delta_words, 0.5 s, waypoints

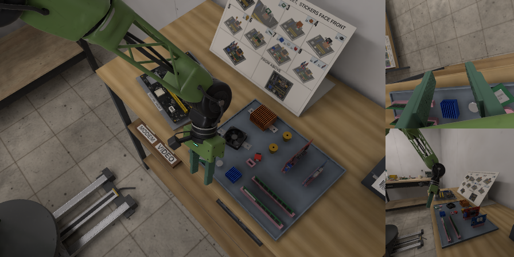R -37 785 341, -11 88 -46, -65 29 71, 48. Base. Camera 850, -6 84 53, 100 8 0

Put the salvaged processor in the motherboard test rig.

R up 1 away 26 tipnear 6 ccw 36 tipleft 6 B500500500
